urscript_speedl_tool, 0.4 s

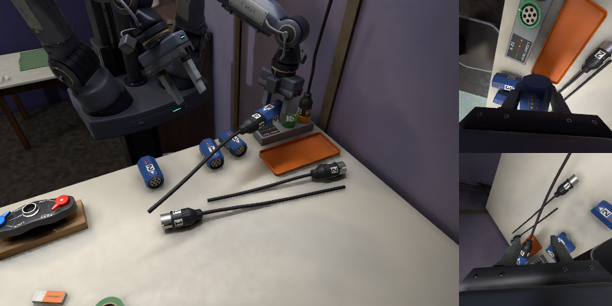R -88 370 612, 49 81 -32, -80 56 19, 57. L 128 501 719, -11 99 -11, 71 0 -71, 50. Camera 646, 0 67 74, 100 -1 0

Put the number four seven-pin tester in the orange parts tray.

speedl(in_tool([-0.001, 0.000, 0.000, 0.00, 0.00, 0.00]), a=5) # right
rq_move(123) # right
speedl(in_tool([0.150, 0.124, 0.044, 0.07, 0.17, 0.49]), a=5) # left
rq_move(161) # left
